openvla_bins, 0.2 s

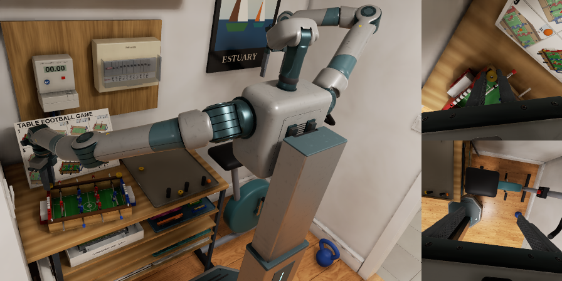R 311 -340 1596, -14 84 53, 81 -21 54, 128. L -695 192 1365, -13 83 54, 16 -52 84, 25. Base. Camera 1903, 14 -83 -53

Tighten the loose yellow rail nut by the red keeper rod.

128 128 128 128 128 128 255 128 128 128 128 128 128 77 128 128 128
